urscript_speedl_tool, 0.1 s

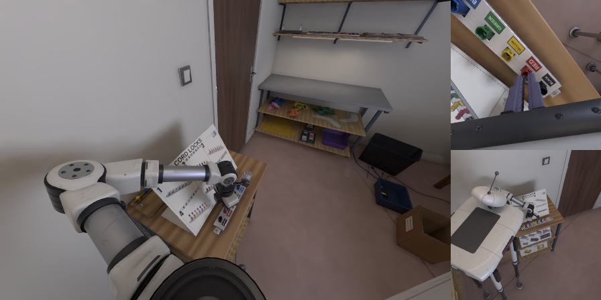R 0 620 332, -1 100 0, 53 1 -85, 8. Base. Camera 682, 0 66 75, 100 0 0

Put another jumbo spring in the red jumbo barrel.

speedl(in_tool([-0.001, 0.001, 0.023, 0.00, 0.00, 0.00]), a=5)
rq_move(254)
set_base([0.000, 0.000, 0.00])
